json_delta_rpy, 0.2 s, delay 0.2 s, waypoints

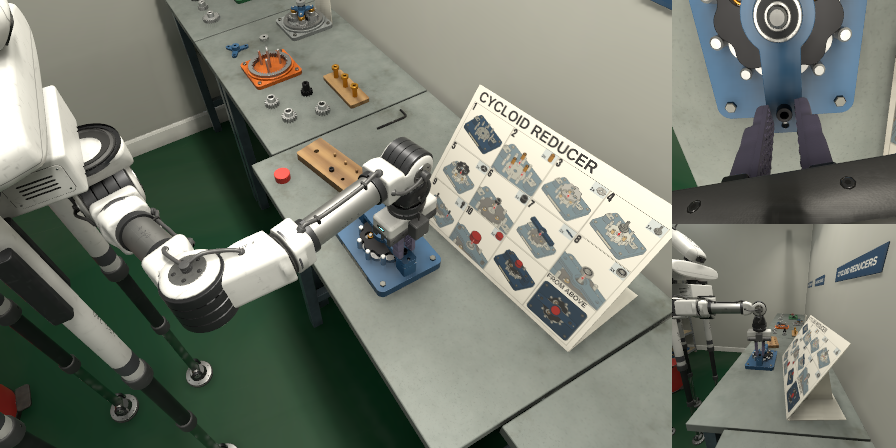R 704 -276 82, 0 0 -100, 97 22 0, 19. Base. Camera 411 -754 846, 21 60 -77, 90 -42 -9

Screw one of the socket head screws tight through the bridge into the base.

{"arm": {"position": {"x": 0.0, "y": -0.3, "z": -0.1}, "rotation": {"roll": 0.1, "pitch": 0.3, "yaw": 52.2}}, "base": {"forward": 0.3, "left": 0.5, "turn_left": 0.0}}
